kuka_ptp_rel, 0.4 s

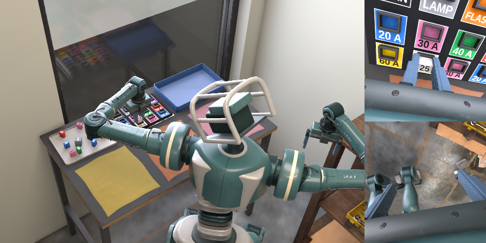R joints 94 79 -74 127 -77 105 -129, 328 -320 153, 0 0 -100, -1 -100 0, 110. L joints 85 93 -88 107 89 -87 68, 350 486 42, 1 0 -100, 81 -59 0, 22. Torso joints 249. Base. Camera -1021 -112 1493, 69 19 -70, 30 -95 3

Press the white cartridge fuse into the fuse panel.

R: PTP_REL {A1 -0.02, A2 -0.09, A3 -0.03, A4 -0.02, A5 -0.04, A6 -0.01, A7 0.05}
L: PTP_REL {A1 -0.32, A2 -0.05, A3 -0.24, A4 -0.12, A5 -0.12, A6 0.52, A7 -0.06}
L: GRIP(33.8)
